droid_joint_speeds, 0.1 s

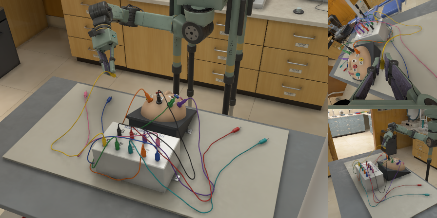R joints 102 85 -64 115 -64 64 15, 667 -203 188, 67 47 -58, 18 -86 -48, 11. Torso joints 618. Base. Camera 1649 409 896, -73 -30 -62, -37 93 -2

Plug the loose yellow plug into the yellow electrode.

[0.25, -0.72, -0.15, 0.63, -0.39, -0.87, 0.10, 1.00, 0.000, 0.000, 0.000, 0.00]
